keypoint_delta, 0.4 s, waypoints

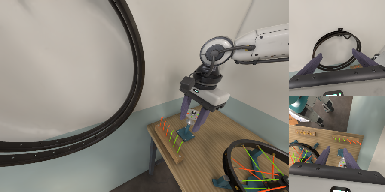R 175 300 254, 1 100 0, -41 0 91, 56. L -289 -173 -71, -9 34 94, 95 -26 18, 128. Base. Head 3 34. Camera 1391, 0 57 82, 100 0 0

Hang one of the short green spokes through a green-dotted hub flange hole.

R492563480481501538514501462 L500500500 B500500500
